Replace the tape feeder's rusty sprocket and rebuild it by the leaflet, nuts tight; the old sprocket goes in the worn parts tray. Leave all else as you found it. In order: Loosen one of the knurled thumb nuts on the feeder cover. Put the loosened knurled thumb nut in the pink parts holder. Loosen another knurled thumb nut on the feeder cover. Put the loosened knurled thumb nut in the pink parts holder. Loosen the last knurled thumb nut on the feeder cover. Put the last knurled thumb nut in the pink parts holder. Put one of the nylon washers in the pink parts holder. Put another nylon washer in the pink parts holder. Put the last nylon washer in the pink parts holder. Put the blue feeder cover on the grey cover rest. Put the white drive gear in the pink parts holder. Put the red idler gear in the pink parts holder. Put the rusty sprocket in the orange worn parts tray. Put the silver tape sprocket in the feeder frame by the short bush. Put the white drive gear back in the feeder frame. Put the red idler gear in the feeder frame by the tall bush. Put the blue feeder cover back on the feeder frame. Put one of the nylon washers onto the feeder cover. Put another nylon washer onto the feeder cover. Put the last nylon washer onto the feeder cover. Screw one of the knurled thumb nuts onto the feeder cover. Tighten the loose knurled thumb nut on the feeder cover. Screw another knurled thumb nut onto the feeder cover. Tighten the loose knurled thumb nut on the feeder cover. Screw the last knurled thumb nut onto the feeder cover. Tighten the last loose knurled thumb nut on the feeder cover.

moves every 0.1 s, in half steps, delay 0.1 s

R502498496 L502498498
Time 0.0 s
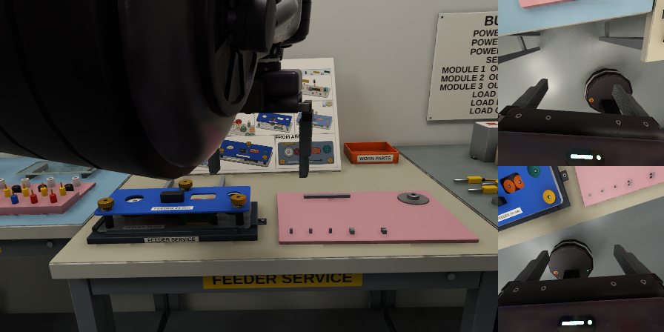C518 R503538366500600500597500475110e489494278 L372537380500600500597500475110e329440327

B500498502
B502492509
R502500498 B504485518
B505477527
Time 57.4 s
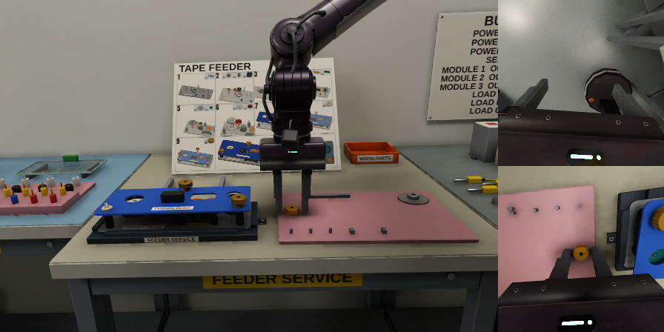C518 R518569404500600500400500509036e580461424 L393537317500600500566500575110e421440254

R475432503500592500500
R458444507500602500500e471500505
R443458509500604500500
R433474510500604500500
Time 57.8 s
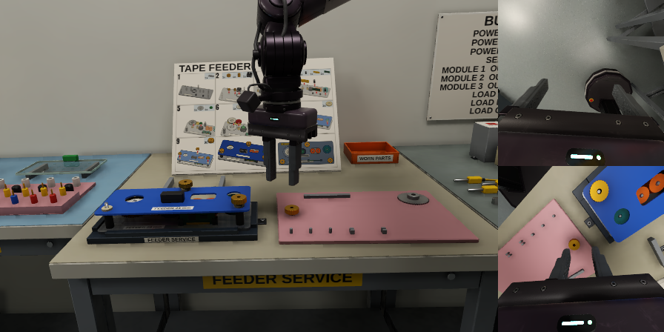C518 R512555405500600500425500566036e579459425 L394537317500600500566500575110e421440254

R428488510498604499500e431514497
R426496509500604500500e421498503 L503498499
R425498510500604500500e419490502
R427498511500604500500e424496493
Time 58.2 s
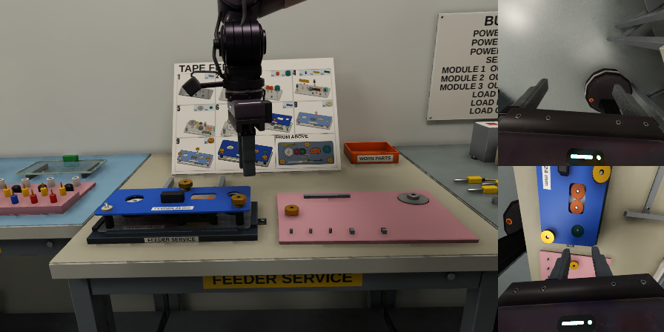C518 R496552408500600500494500600036e565461425 L393537317500600500566500575110e421440254

R429498512500604500500e425496489
R427502511502604501500e426500482
R430508511502600501500e431512474
R440522510499590502500e438522467
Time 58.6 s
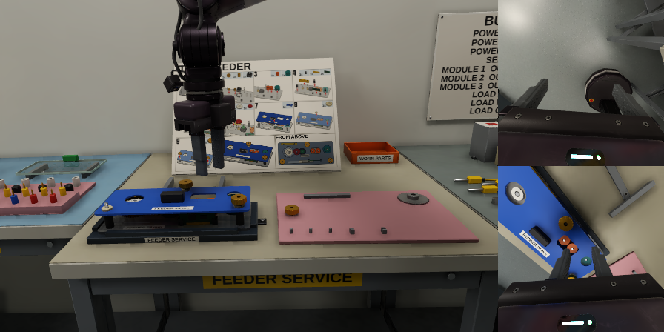C518 R480552410500600500566500575036e549460423 L393537317500600500566500575110e421440254

R455534508499572502500e451526465
R479534503502538501500e472524473
R497526501502510501500e487518483
R504514500
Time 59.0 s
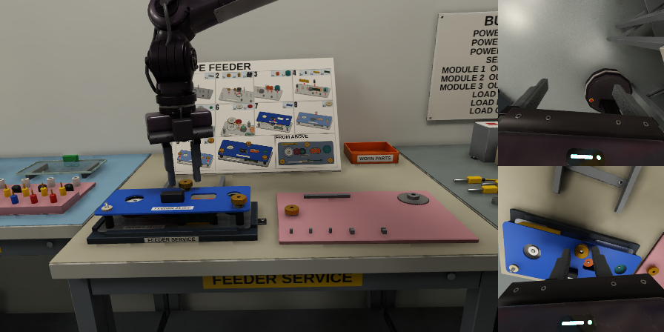C518 R469558412500600500595500532036e539465416 L393538317500600500566500575110e421440254

hold
hold
hold
hold
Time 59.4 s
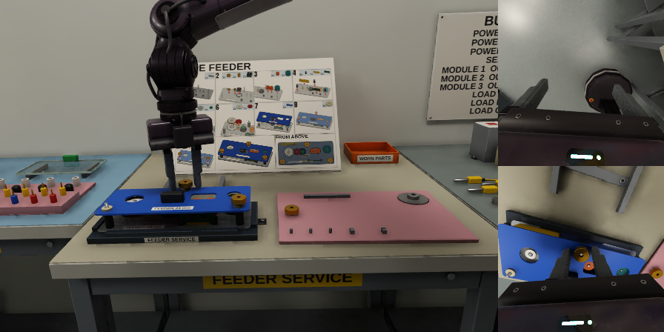C518 R469560412500600500595500532036e539466415 L393537317500600500566500575110e421440254

hold
R506498501
hold
hold
